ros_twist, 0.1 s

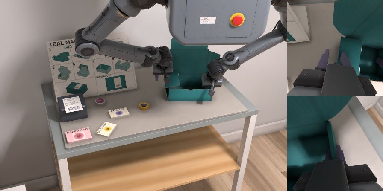R 364 -107 33, 51 -1 -86, -3 -100 0, 13. L 367 137 109, 53 -3 -84, -4 -100 1, 39. Base. Camera -1185 290 1016, 84 -3 -55, -4 -100 0

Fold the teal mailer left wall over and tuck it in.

right_twist: {linear: {x: 0.000, y: 0.000, z: 0.000}, angular: {x: 0.00, y: 0.00, z: 0.00}}
right_gripper: {position: 0.008}
left_twist: {linear: {x: -0.002, y: -0.075, z: -0.014}, angular: {x: 0.00, y: 0.00, z: 0.00}}
left_gripper: {position: 0.040}
cmd_vel: {linear: {x: 0.000, y: 0.000}, angular: {z: 0.00}}
